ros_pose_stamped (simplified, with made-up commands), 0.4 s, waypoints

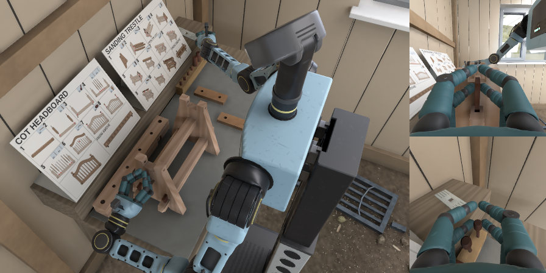R 577 -689 151, 46 -81 -37, -87 -49 0, 1, tips 19 -8 131, 19 9 131, -19 14 129, -19 -14 129. L 399 152 262, -3 -95 30, -100 3 -1, 0, tips 19 8 131, 19 -8 131, -19 -11 128, -19 10 128. Base. Camera -14 578 1201, 26 -55 -80, -91 -42 0
right_pose: {position: {x: 0.5768, y: -0.6893, z: 0.1505}, orientation: {x: 0.716, y: -0.417, z: 0.484, w: 0.281}}
right_gripper: {position: 0.0006}
right_thumb: {thumb_x: 0.0185, thumb_y: -0.0080, thumb_z: 0.1309}
right_index: {index_x: 0.0186, index_y: 0.0088, index_z: 0.1313}
right_middle: {middle_x: -0.0186, middle_y: 0.0135, middle_z: 0.1293}
right_ring: {ring_x: -0.0186, ring_y: -0.0137, ring_z: 0.1292}
left_pose: {position: {x: 0.3986, y: 0.1523, z: 0.2624}, orientation: {x: 0.411, y: -0.427, z: 0.563, w: 0.576}}
left_gripper: {position: 0.0004}
left_thumb: {thumb_x: 0.0186, thumb_y: 0.0083, thumb_z: 0.1311}
left_index: {index_x: 0.0186, index_y: -0.0083, index_z: 0.1309}
left_middle: {middle_x: -0.0186, middle_y: -0.0106, middle_z: 0.1278}
left_ring: {ring_x: -0.0186, ring_y: 0.0102, ring_z: 0.1280}
base: {forward: 0.0000, left: 0.0000, turn_left: 0.000}

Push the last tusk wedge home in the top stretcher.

right_pose: {position: {x: 0.5767, y: -0.6892, z: 0.1506}, orientation: {x: 0.716, y: -0.417, z: 0.484, w: 0.281}}
right_gripper: {position: 0.0003}
right_thumb: {thumb_x: 0.0185, thumb_y: -0.0078, thumb_z: 0.1313}
right_index: {index_x: 0.0186, index_y: 0.0085, index_z: 0.1311}
right_middle: {middle_x: -0.0186, middle_y: -0.0023, middle_z: 0.1217}
right_ring: {ring_x: -0.0186, ring_y: 0.0023, ring_z: 0.1215}
left_pose: {position: {x: 0.3983, y: 0.1523, z: 0.2549}, orientation: {x: 0.411, y: -0.427, z: 0.563, w: 0.576}}
left_gripper: {position: 0.0005}
left_thumb: {thumb_x: 0.0186, thumb_y: 0.0082, thumb_z: 0.1311}
left_index: {index_x: 0.0186, index_y: -0.0082, index_z: 0.1310}
left_middle: {middle_x: -0.0186, middle_y: 0.0045, middle_z: 0.1201}
left_ring: {ring_x: -0.0186, ring_y: -0.0049, ring_z: 0.1202}
